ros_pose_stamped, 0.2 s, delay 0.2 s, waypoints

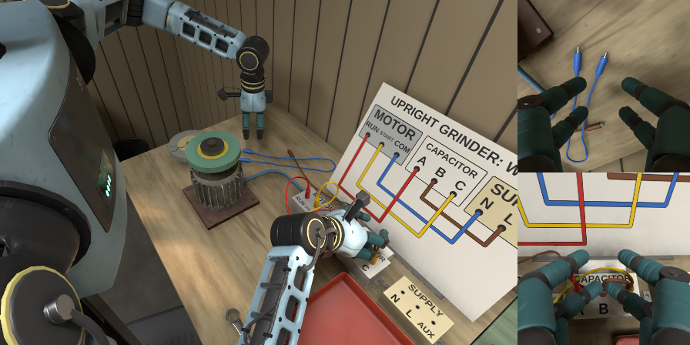R 535 -67 902, 80 14 -58, 22 -97 6, 29, tips 19 -22 131, 19 22 131, -19 9 128, -19 -9 128. L 427 348 886, -3 1 -100, 32 95 0, 35, tips 19 26 131, 19 -25 131, -19 -25 132, -19 26 131. Base. Camera 216 -342 1453, 22 66 -72, 95 -33 -2
right_pose: {position: {x: 0.5348, y: -0.0669, z: 0.9018}, orientation: {x: -0.882, y: -0.110, z: -0.458, w: 0.025}}
right_gripper: {position: 0.0286}
right_thumb: {thumb_x: 0.0186, thumb_y: -0.0223, thumb_z: 0.1310}
right_index: {index_x: 0.0186, index_y: 0.0225, index_z: 0.1314}
right_middle: {middle_x: -0.0186, middle_y: 0.0089, middle_z: 0.1279}
right_ring: {ring_x: -0.0186, ring_y: -0.0086, ring_z: 0.1277}
left_pose: {position: {x: 0.4266, y: 0.3482, z: 0.8862}, orientation: {x: -0.163, y: -0.986, z: -0.001, w: 0.015}}
left_gripper: {position: 0.0350}
left_thumb: {thumb_x: 0.0185, thumb_y: 0.0257, thumb_z: 0.1312}
left_index: {index_x: 0.0186, index_y: -0.0254, index_z: 0.1311}
left_middle: {middle_x: -0.0186, middle_y: -0.0253, middle_z: 0.1315}
left_ring: {ring_x: -0.0186, ring_y: 0.0255, ring_z: 0.1313}
base: {forward: 0.0000, left: 0.0000, turn_left: 0.000}

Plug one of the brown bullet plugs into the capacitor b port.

right_pose: {position: {x: 0.5361, y: -0.0673, z: 0.9017}, orientation: {x: -0.881, y: -0.110, z: -0.459, w: 0.025}}
right_thumb: {thumb_x: 0.0186, thumb_y: -0.0222, thumb_z: 0.1310}
right_index: {index_x: 0.0186, index_y: 0.0233, index_z: 0.1314}
right_middle: {middle_x: -0.0186, middle_y: -0.0054, middle_z: 0.1206}
right_ring: {ring_x: -0.0186, ring_y: 0.0053, ring_z: 0.1205}
left_pose: {position: {x: 0.4273, y: 0.3479, z: 0.8867}, orientation: {x: -0.164, y: -0.986, z: 0.001, w: 0.008}}
left_thumb: {thumb_x: 0.0185, thumb_y: 0.0264, thumb_z: 0.1311}
left_index: {index_x: 0.0186, index_y: -0.0264, index_z: 0.1310}
left_middle: {middle_x: -0.0186, middle_y: -0.0257, middle_z: 0.1316}
left_ring: {ring_x: -0.0186, ring_y: 0.0259, ring_z: 0.1312}
base: {forward: 0.0002, left: 0.0000, turn_left: 0.000}
